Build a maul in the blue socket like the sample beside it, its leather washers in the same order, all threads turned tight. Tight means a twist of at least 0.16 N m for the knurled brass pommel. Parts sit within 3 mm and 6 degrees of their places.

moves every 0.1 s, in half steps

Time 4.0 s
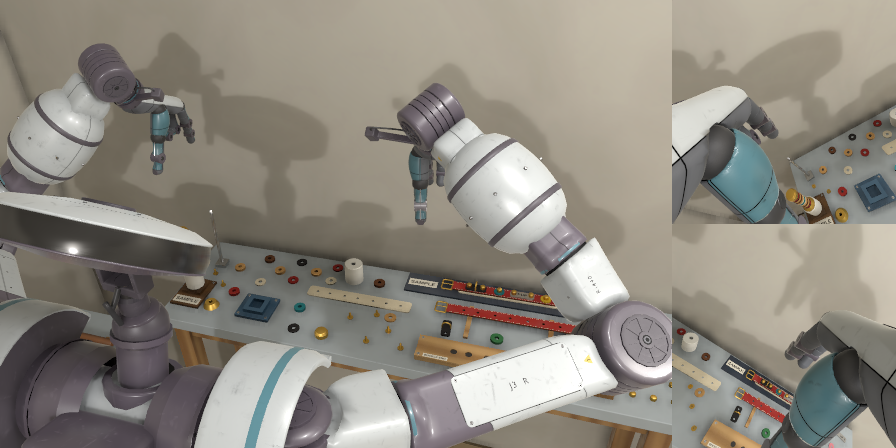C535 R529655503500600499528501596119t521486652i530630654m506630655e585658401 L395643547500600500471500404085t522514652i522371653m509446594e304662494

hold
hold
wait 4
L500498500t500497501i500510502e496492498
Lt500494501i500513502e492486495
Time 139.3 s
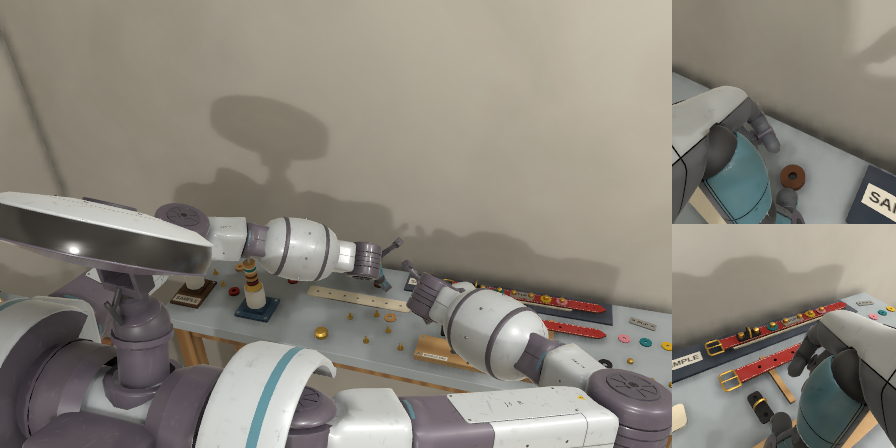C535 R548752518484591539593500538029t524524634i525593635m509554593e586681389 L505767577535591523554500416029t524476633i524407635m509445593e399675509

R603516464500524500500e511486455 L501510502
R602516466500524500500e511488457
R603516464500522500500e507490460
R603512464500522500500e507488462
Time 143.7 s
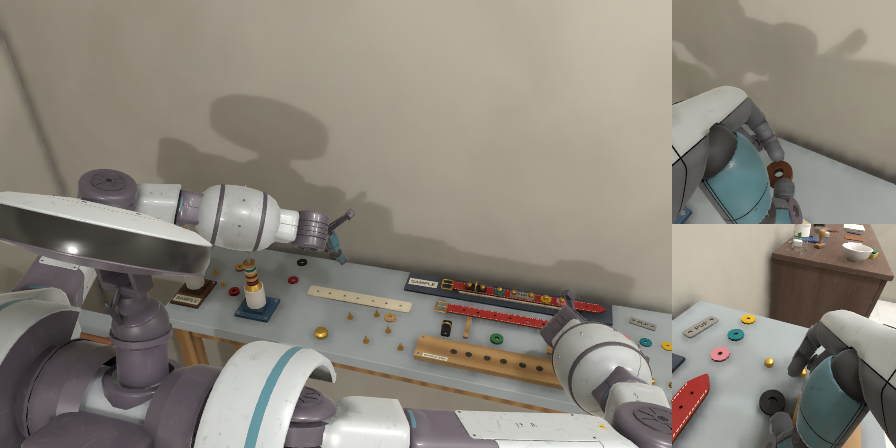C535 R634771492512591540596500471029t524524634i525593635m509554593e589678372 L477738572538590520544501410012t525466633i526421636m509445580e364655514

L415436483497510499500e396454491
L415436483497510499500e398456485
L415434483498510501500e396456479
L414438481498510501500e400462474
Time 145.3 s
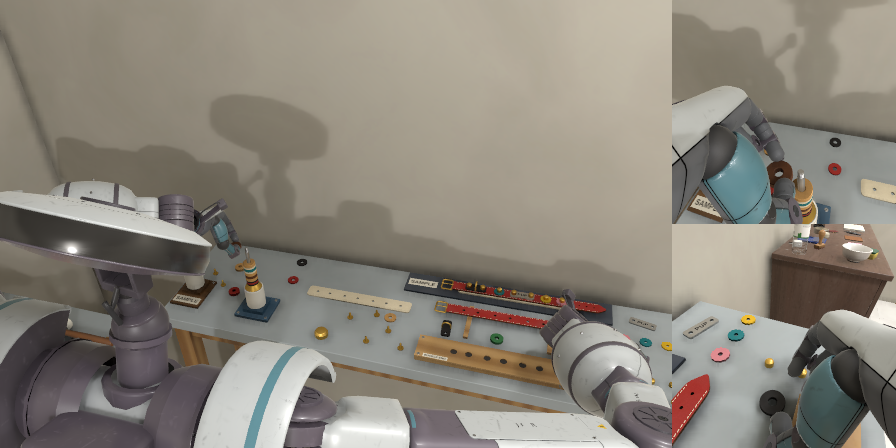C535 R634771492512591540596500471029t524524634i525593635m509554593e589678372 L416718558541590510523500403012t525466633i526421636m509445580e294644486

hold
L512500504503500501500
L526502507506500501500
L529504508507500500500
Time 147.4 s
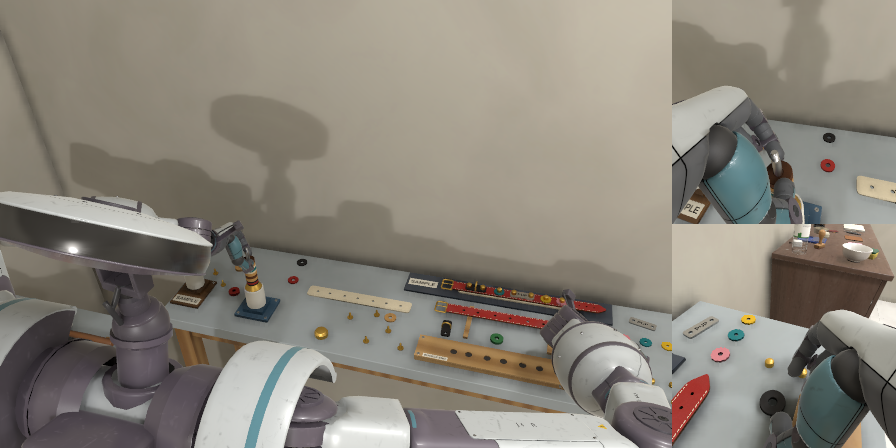C535 R634771492512591540596500471029t524524634i525593635m509554593e589678372 L422731561541590514523505403012t525466633i526421636m509445579e301649492

L493480497t500501500i500499500m500500501
L487462499m500500501
L478440507500498500500t500501500i500499500e476470482
L471430518498496501500t500503500i499495500m500501505e479464482
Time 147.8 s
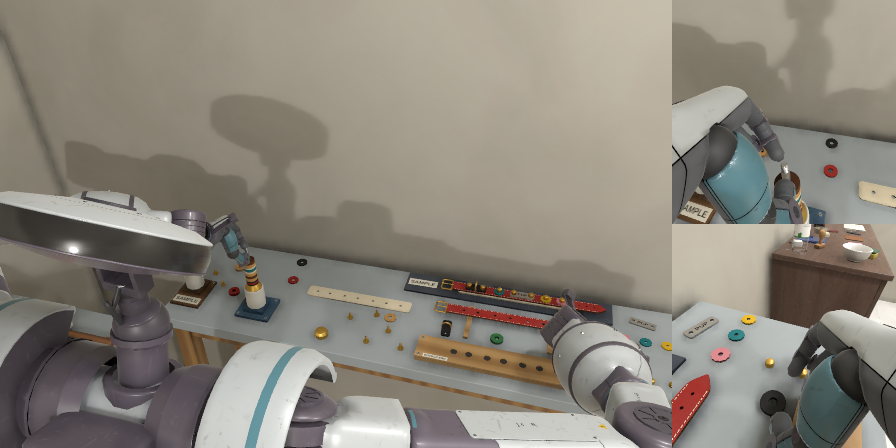C535 R634771492512591540596500471029t524524634i525593635m509554593e589678372 L419724561541590515524505403014t525467634i526420636m509445580e298646490

L470432543498492501500t500507501i499492500m500501508e488470489
L469452563497488499500t500509500i499490499m500501509e498480497
L472498571497486499500t499507501i499492499m500500507e509496506
L474544567498486501500t500503499m500500505e520514516
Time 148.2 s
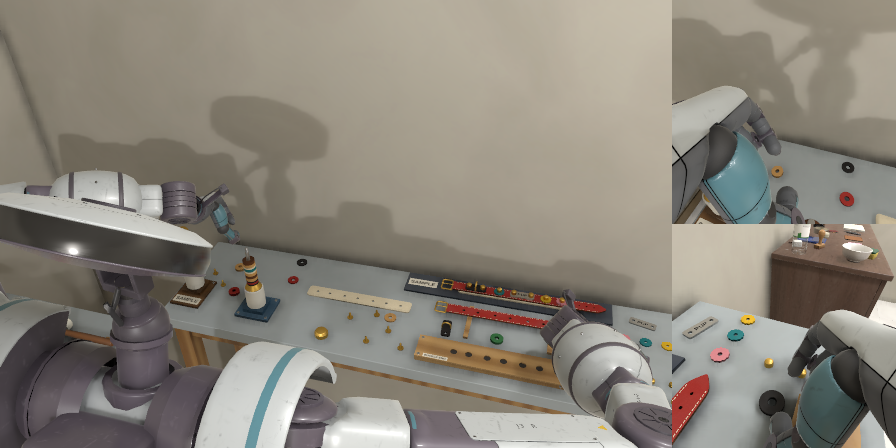C535 R634771492512591540596500471029t524524634i525593635m509554593e589678372 L413714572540590516531503405027t524476634i525410635m509446590e297642489

L475576561498486501500e522528519
L475584557500488500500e525534520
L475586554500488500500e524536518
L477586553499486498500e530536521
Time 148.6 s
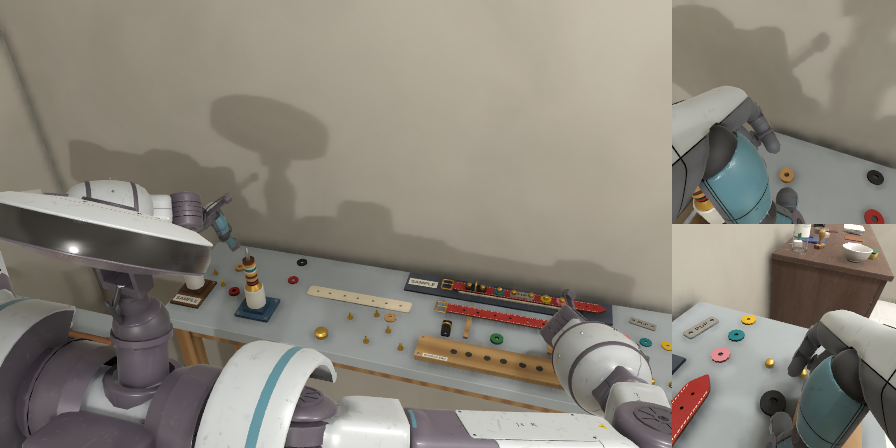C535 R634771492512591540596500471029t524524634i525593635m509554593e589678372 L407731585538591518539502408029t524476633i524408635m509446592e302648493

L478590555499486498500e533540522
L479588556500486500500e536542522
L478588555500486500500e537542521
L479586552500488500500e540544522
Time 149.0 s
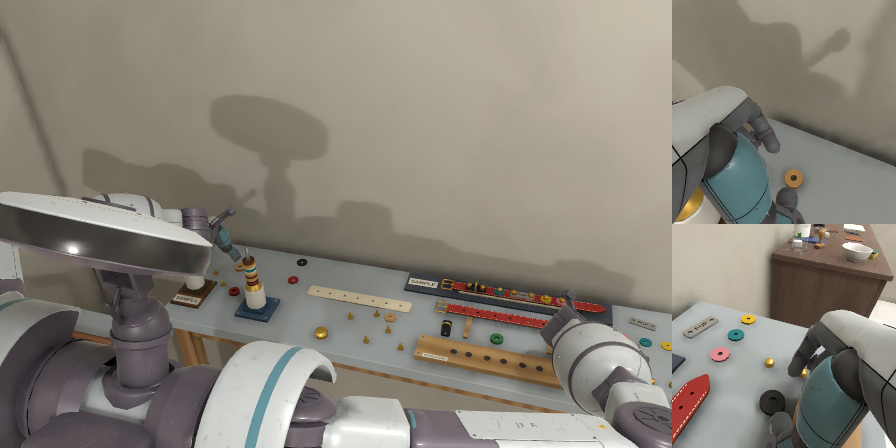C535 R634771492512591540596500471029t524524634i525593635m509554593e589679372 L403750596537591520548500412029t524476633i524408635m509446592e310657498

L484578541500488500500e538542518
L492574529500490500500e536540515
L500560519e528534510
L503546512503496501500e524528508
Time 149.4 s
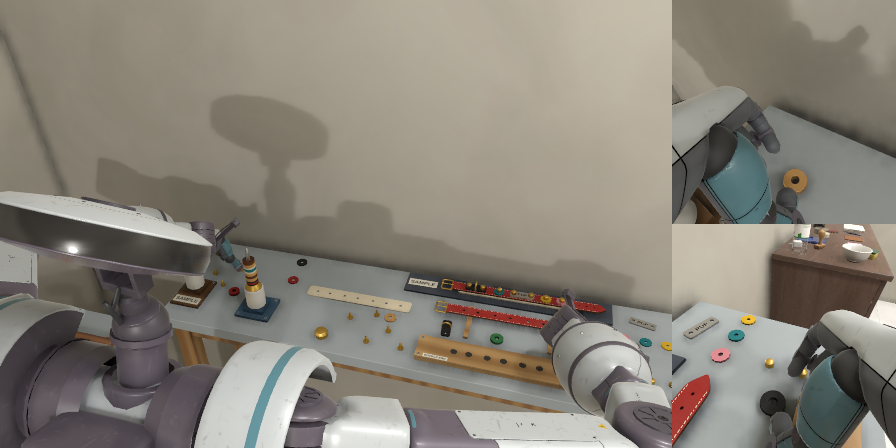C535 R634771492512591540596500471029t524524634i525593635m509554593e589678372 L400764604536591522554499416029t524476633i524408635m509446592e317664501

L504528502
hold
L499502498
hold
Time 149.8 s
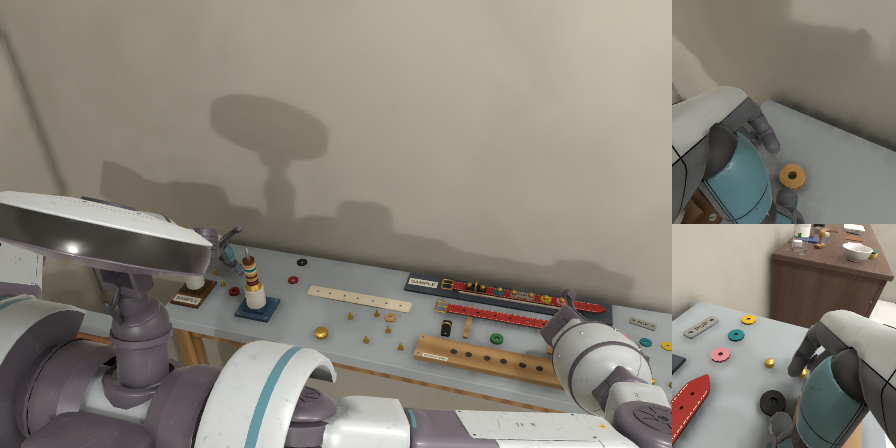C535 R634771492512591540596500471029t524524634i525593635m509554593e589678372 L401768604536590523555500416029t524476633i524408635m509446592e319667502

L501502502t500499500i500502500
L512512507t500495500i501505500
L520522513
L518526512t500495500i501505500
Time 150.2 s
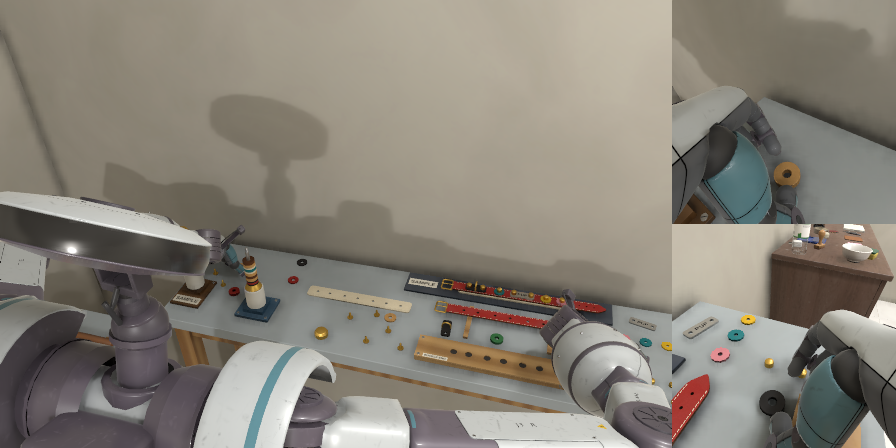C535 R634771492512591540596500471029t524524634i525593635m509554593e589678372 L403770605536590523555500416023t524473633i525412635m509446592e322668503

L510522508i500505500
Lt499498500i500505500
L502502499500500500500t499498500i500505500
Lt500497500i501505500
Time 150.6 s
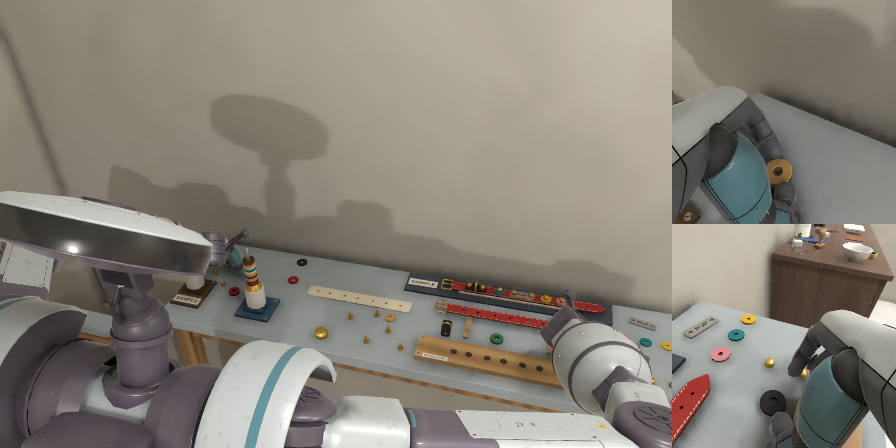C535 R634771492512591540596500471029t524524634i525593635m509554593e589678372 L404773606536591523555500416017t524469633i526418635m509446592e324670503

Lt500497500i500505500
Lt501500500i500500501
Lt500500499i500501499
Lt500497498i500503498m500500497
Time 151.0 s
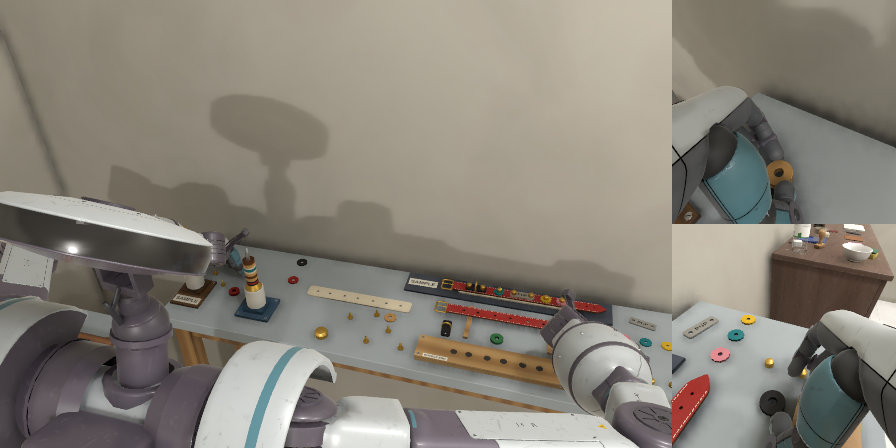C535 R634771492512591540596500471029t524524634i525593635m509554593e589678372 L404773606535591523555500416015t524468633i526420635m509446592e324670503

L500498500t500496499i501504498m500501496
L500476500t500495499i501505499e494482502
L501450497500502500500m500500496e486468500
L502422489500506500500t500495498i501506498m500500496e471454492
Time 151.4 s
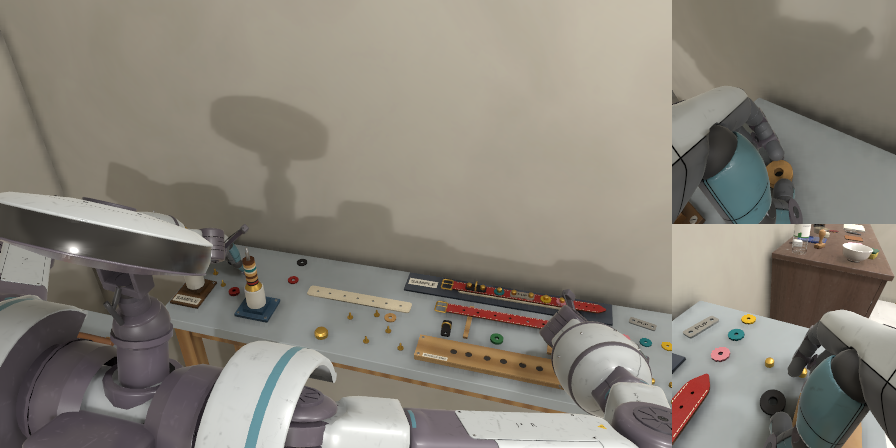C535 R634771492512591540596500471029t524524634i525593635m509554593e589679372 L404769606536591523554500416012t524466633i526421635m509447588e322667503

L505406478500508500500m500500496e461446487
L507400462500512500500t500495498i501507497m500500496e453444483
L511402450498514501500m500500496e450448478
L512398449497514499500e450448475
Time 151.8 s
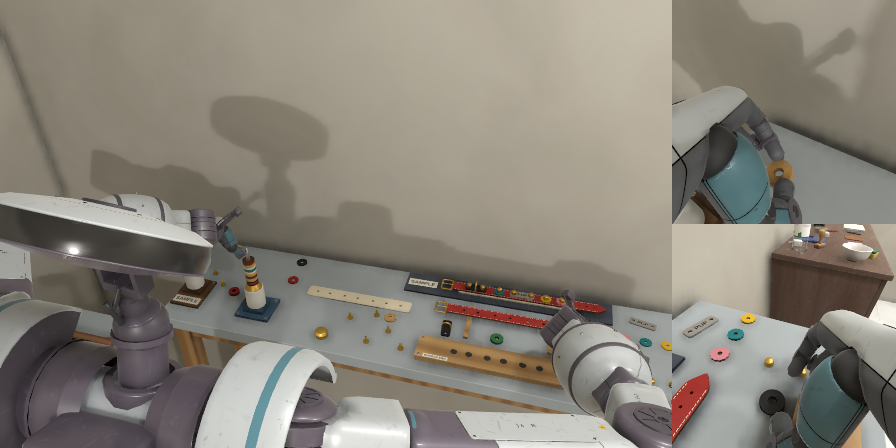C535 R634771492512591540596500471029t524524634i525593635m509554593e589679372 L406748599537591521548501412012t524466633i526421635m509446582e313656499

L513400446497516499500m500499497e455450474
L514406441497516499500e457454473
L515406435499516498500e457456470
L517422423500518500500m500498499e460468471
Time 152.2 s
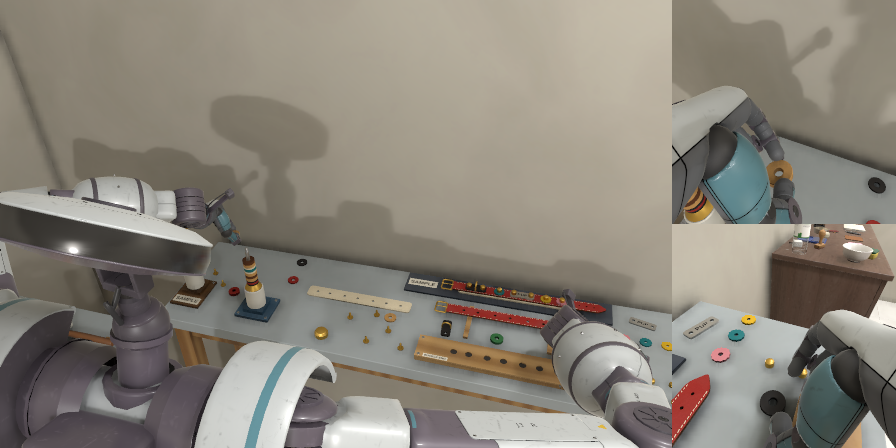C535 R634771492512591540596500471029t524524634i525593635m509554593e589678372 L409728586539590517538500408012t524466633i526421635m509445580e304646494

L522438412498518501500e460474471
L524464404497516499500e464486473
L524478404497516499500e474492479
L519492419497514499500e476496482
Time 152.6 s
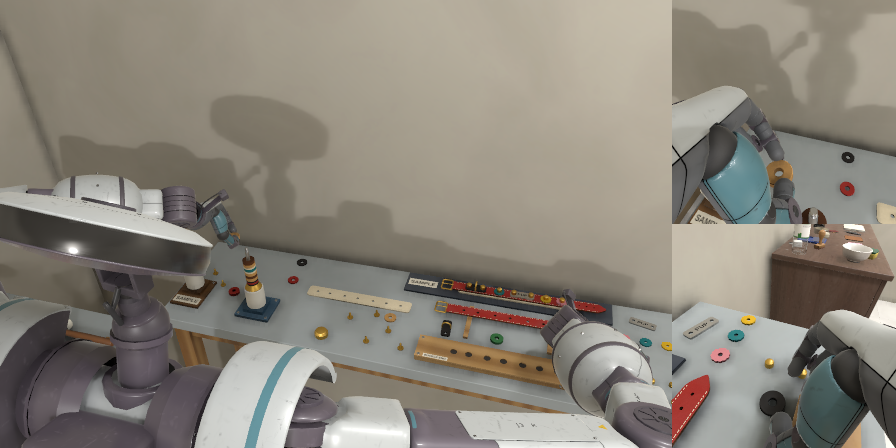C535 R634771492512591540596500471029t524524634i525593635m509554593e589678372 L414718567541591512527501404013t524466633i526421635m509444579e296643488

L514500441e486500490
L508504469499504498500
Lt500496499i501506498
L500502500498502501500t500498499i500504498
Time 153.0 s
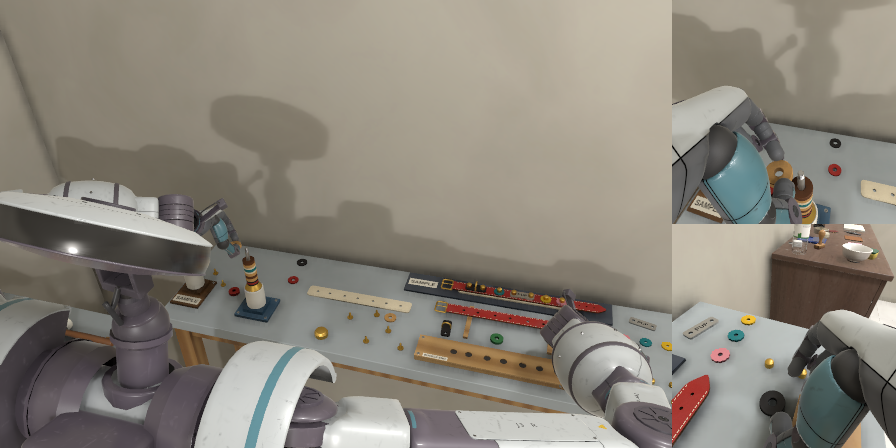C535 R634771492512591540596500471029t524524634i525593635m509554593e589678372 L416718559542590510523500403013t524466633i526421635m509444579e294643486

L500500500t500499499i500504499m500501502
Lm500501503
Lm500501504
hold
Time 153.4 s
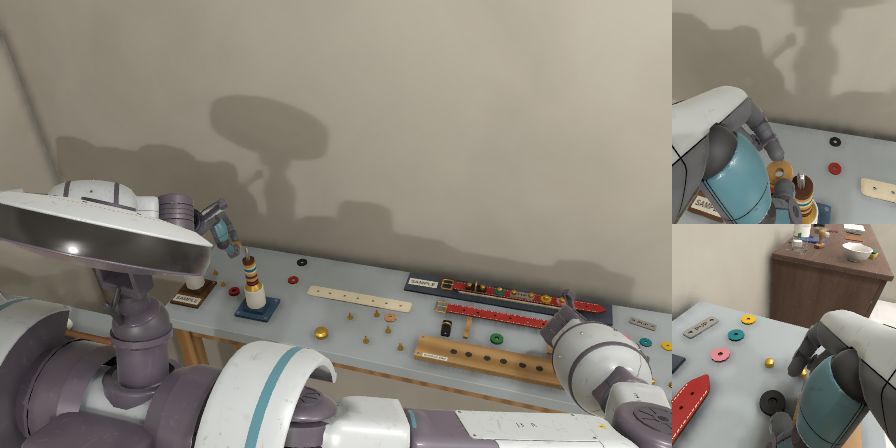C535 R634771492512591540596500471029t524524634i525593635m509554593e589678372 L416718559541591509523500403013t524466633i526421636m509445582e294643486

L507500503t500498499
L520502506503500501500
L529504508506500501500
L529506508i501505498m500500499
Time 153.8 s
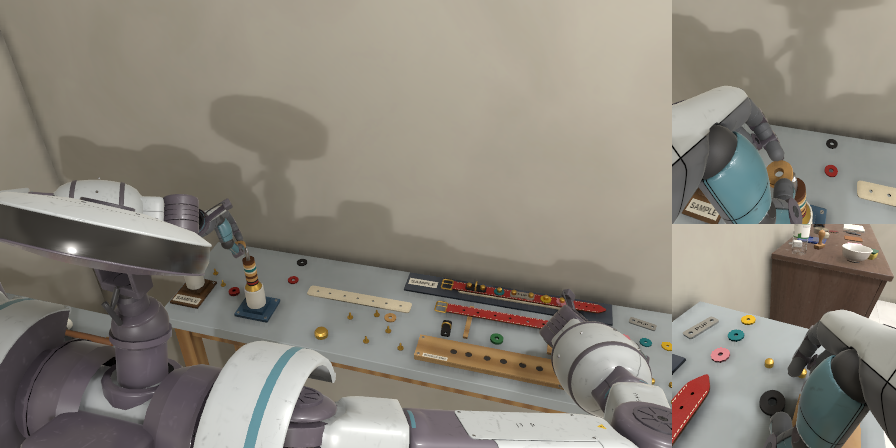C535 R634771492512591540596500471029t524524634i525593635m509554593e589678372 L419718560541591511523502403013t524466634i526421636m509445583e297643489

L519506507503500501500
L509508503
L503512501m500500499
L500514500t500497499
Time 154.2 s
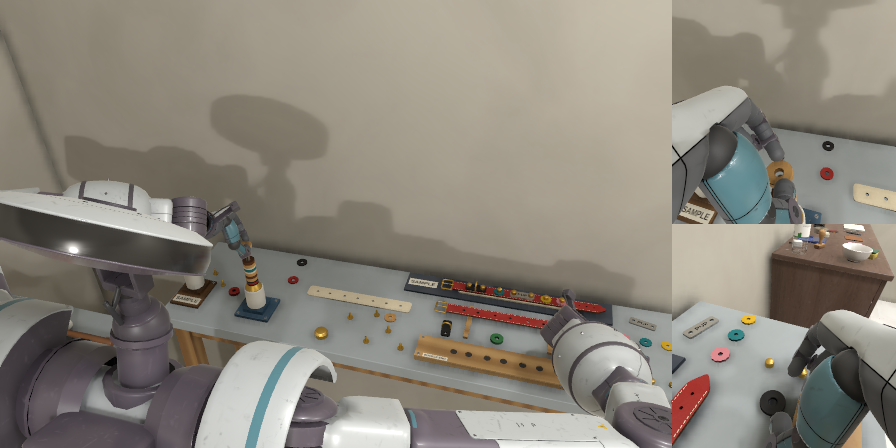C535 R634771492512591540596500471029t524524634i525593635m509554593e589678372 L422720561541591512523503403013t524466634i526421636m509445582e300644491

L500520500m500500499e505504504
L500528500m500500499e505506504
L502532499m500500498e502512503
L500532500e505514504
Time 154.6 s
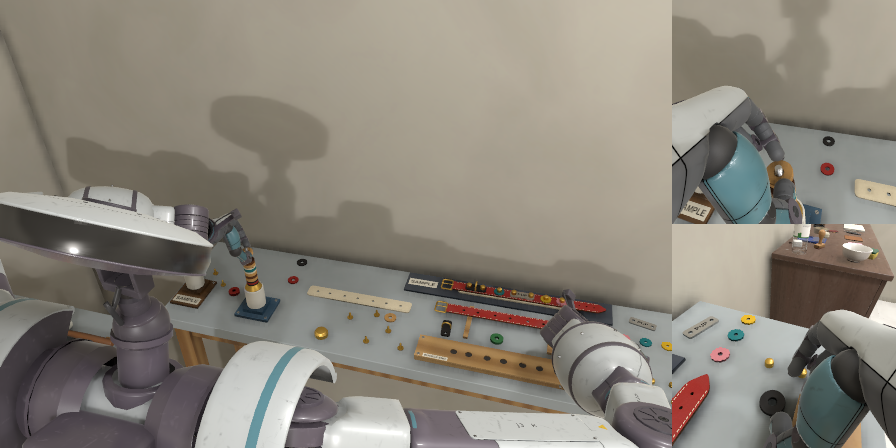C535 R634771492512591540596500471029t524524634i525593635m509554593e589678372 L422725561541591512523503403013t524466634i526421636m509445581e301646492

L499528498i501506497m500499499
L500514500m500499499
hold
Lt500496498
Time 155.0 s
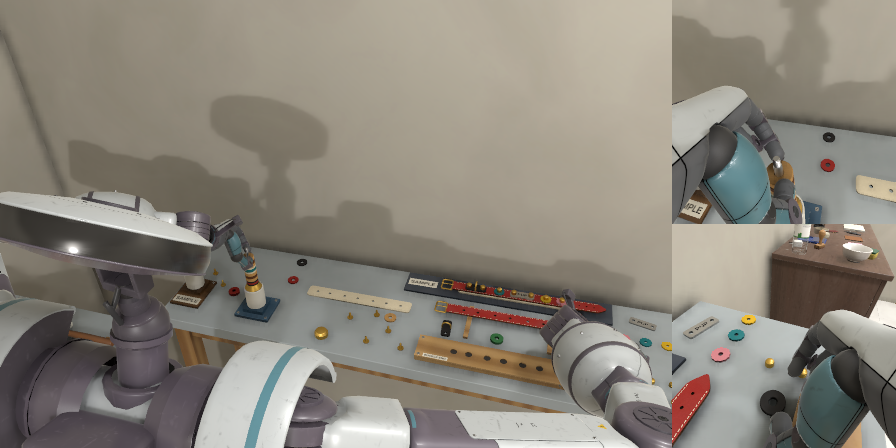C535 R634771492512591540596500471029t524524634i525593635m509554593e589678372 L422729561541591512523503403013t524466634i526421635m509444579e301647492

hold
R502506506t500503499i500496500 Lt500498499i500503499
R505518518t500504499i500495500 L497500499t500500501i500501500
R505526523t500504500 L489498498t500501500i500499500
